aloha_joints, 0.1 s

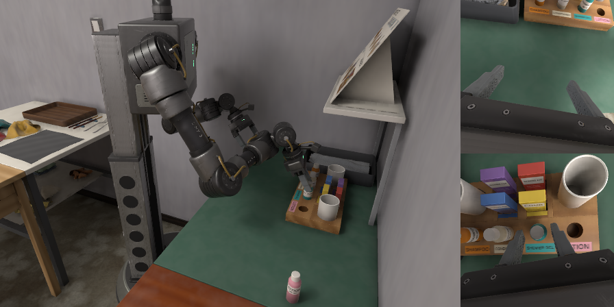R joints 27 15 -53 100 53 -94 13, 559 -174 88, 47 -12 -87, -24 -97 0, 46. L joints -13 2 -36 136 40 -81 -41, 374 87 123, 55 -35 -75, -53 -85 0, 110. Torso joints 798. Base. Camera 287 -1082 668, -1 89 -45, 100 1 1
[-0.223, 0.042, -0.620, 2.372, 0.706, -1.408, -0.719, 1.00, 0.464, 0.262, -0.926, 1.752, 0.924, -1.649, 0.222, 0.42, 0.798, 0.000, 0.000, 0.000]

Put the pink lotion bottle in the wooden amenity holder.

[-0.223, 0.042, -0.620, 2.372, 0.707, -1.408, -0.720, 1.00, 0.496, 0.301, -0.953, 1.839, 0.902, -1.709, 0.223, 0.42, 0.798, 0.000, 0.000, 0.000]
